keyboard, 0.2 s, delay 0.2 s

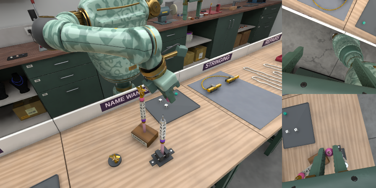R 70 301 391, 37 90 22, 51 0 -86, 18. L 277 170 964, 0 100 0, -78 0 -63, 110. Base. Camera 564, -4 59 81, 100 7 0

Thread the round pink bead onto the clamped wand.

R> a12 f2 s17 x5
